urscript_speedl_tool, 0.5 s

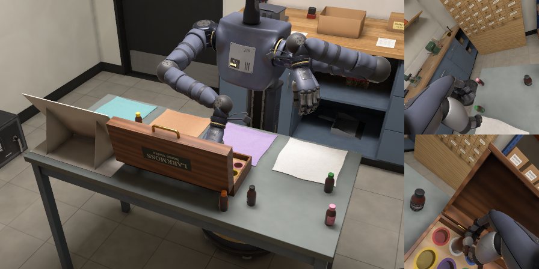R 34 983 1271, 0 100 0, -43 0 -91, 12, tips 15 30 124, 23 58 125, 6 56 125, -10 43 56, -22 42 51. L 328 763 1301, 0 100 0, -25 0 97, 36, tips 15 -22 125, 21 -73 125, 4 -73 125, -13 -73 122, -28 -74 110. Base. Camera 1885, -1 56 83, 100 1 0

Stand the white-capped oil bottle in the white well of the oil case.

speedl(in_tool([0.000, -0.001, 0.014, 0.00, 0.00, 0.00]), a=5) # right
rq_move(255) # right
set_thumb([0.000, 0.000, 0.000]) # right
set_index([0.000, 0.000, 0.000]) # right
set_middle([0.001, 0.003, 0.004]) # right
set_ring([0.000, 0.000, 0.000]) # right
set_little([0.000, 0.000, 0.000]) # right
speedl(in_tool([0.000, 0.000, 0.000, 0.00, 0.00, 0.00]), a=5) # left
rq_move(158) # left
set_thumb([0.000, 0.000, 0.000]) # left
set_index([0.000, 0.000, 0.000]) # left
set_middle([0.000, 0.000, 0.000]) # left
set_ring([0.000, 0.000, 0.000]) # left
set_little([0.000, 0.000, 0.000]) # left
set_base([0.000, 0.000, 0.000])
